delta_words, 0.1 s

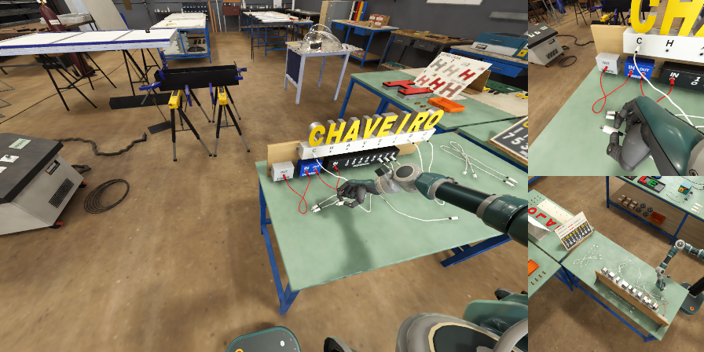R 292 550 388, -51 79 -35, -29 23 93, 1, tips 18 34 107, 20 56 108, 7 45 62, -10 43 56, -22 42 51. Base. Head -11 46. Camera 669, 0 72 70, 100 0 0

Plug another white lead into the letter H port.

R right 4 up 3 away 17 cw 9 close 1t501509495i501492495m500500500r500500500l500500500 B500500500 E500500
